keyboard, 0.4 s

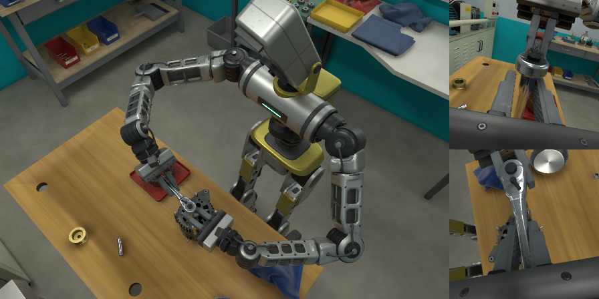R -158 853 452, 46 76 -47, -72 1 -69, 13. L -102 876 391, -79 0 61, 61 0 79, 23. Base. Camera 1176, 0 82 58, 100 0 0

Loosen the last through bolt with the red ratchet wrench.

R> r1 w4 x13 L> w3 x1
